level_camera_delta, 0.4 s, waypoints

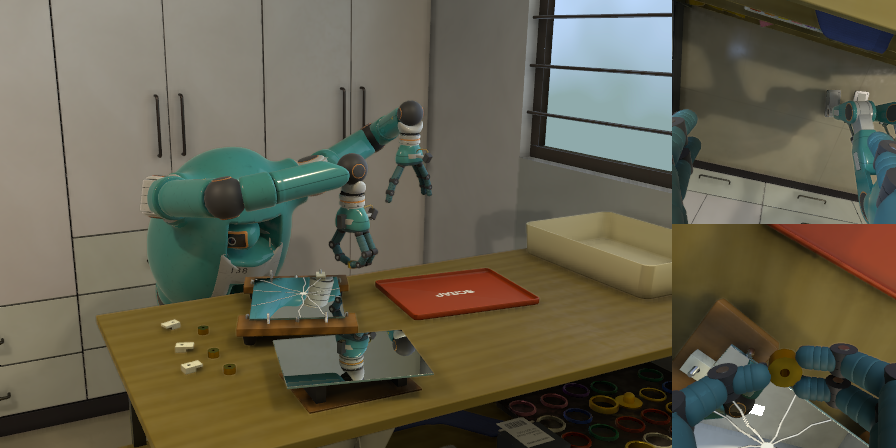R 38 548 1684, 0 100 -1, 74 -1 -67, 16, tips 0 -18 129, 12 16 131, -12 14 130. L 210 469 2117, 0 100 1, -79 0 -61, 126, tips 0 75 145, 12 -74 147, -12 -74 147. Base. Camera 640, 0 26 97, 100 0 0

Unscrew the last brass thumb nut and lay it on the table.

R533505481500557499485t500505498i500493496m500497499 L500500500
